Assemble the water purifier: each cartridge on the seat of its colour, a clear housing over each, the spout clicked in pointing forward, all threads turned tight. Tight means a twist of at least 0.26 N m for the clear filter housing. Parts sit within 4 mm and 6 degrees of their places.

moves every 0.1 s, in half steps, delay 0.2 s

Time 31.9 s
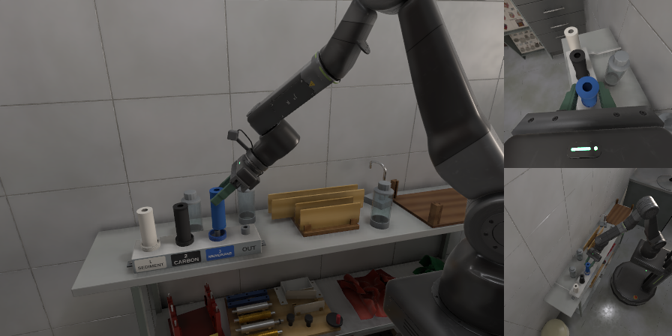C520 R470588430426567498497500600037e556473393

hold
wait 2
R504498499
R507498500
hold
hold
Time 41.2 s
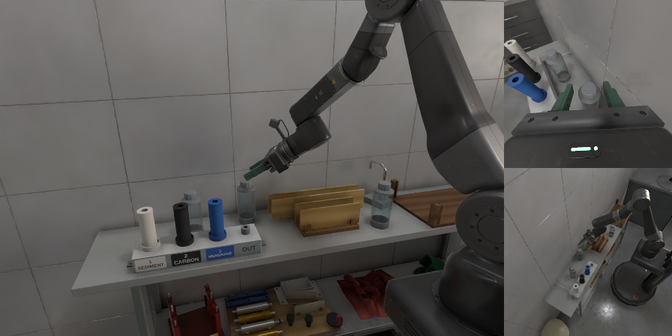C520 R493585468420556521525500597057e569475409

R485530503
R493516500
R500504500
hold
R502498499500502500469
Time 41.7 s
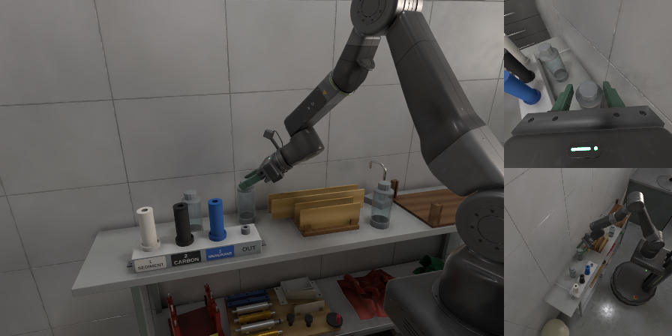C520 R489594469420556521525500597057e564481415

hold
R501498497500500500500
hold
hold
hold
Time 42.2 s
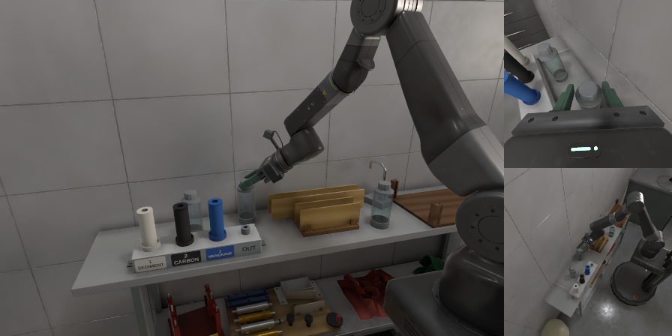C520 R489594469420556521526500597034e564481415

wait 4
R503498501
hold
hold
hold
R503476498
R501450497
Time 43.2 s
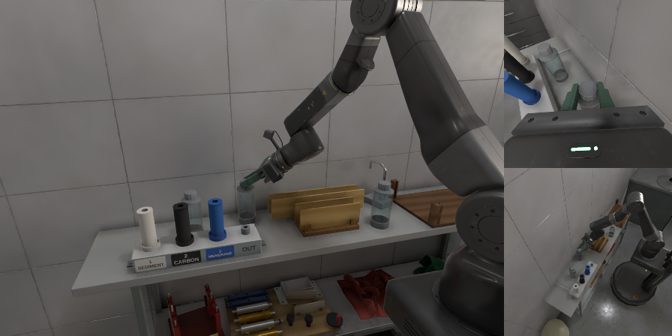C520 R489594470420556521526500597034e564481415

R494424492500496500500
R489408488500492500500
R480404480501490502500
R470406472501488502500
R458414463500486500500
